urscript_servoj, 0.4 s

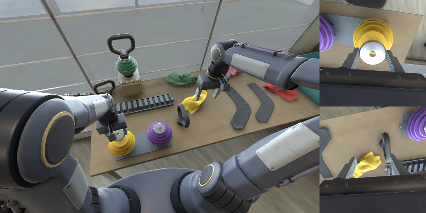R joints 41 15 46 100 -31 74 13, 416 -290 282, -1 1 -100, -2 100 1, 76. L joints -69 34 -63 123 15 44 6, 347 135 177, 0 0 -100, -13 99 0, 62. Torso joints 531. Base. Camera 45 -13 756, 59 -10 -80, -16 -99 0
servoj([0.7126, 0.2547, 0.8044, 1.7399, -0.5422, 1.2996, 0.2314]) # right
rq_move(78) # right
servoj([-1.2057, 0.6013, -1.1027, 2.1554, 0.2676, 0.7658, 0.0973]) # left
rq_move(112) # left
set_torso([0.531])
set_base([0.000, 0.000, 0.0000])

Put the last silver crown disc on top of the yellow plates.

servoj([-1.1259, 0.6413, -1.0321, 2.1780, 0.3092, 0.6870, 0.0593]) # left
rq_move(135) # left
set_base([0.000, 0.000, -0.0003])
